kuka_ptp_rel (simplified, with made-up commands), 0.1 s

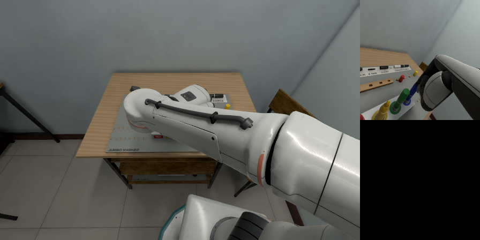R joints -62 -11 127 -87 93 94, 428 229 980, 35 -10 -93, 74 -58 34, 0, tips 30 63 114, 24 72 178, 9 62 105, -14 57 94, -32 55 85. Torso joints 374. Camera 12 176 1436, 61 16 -77, 26 -97 0

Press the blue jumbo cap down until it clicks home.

; hold
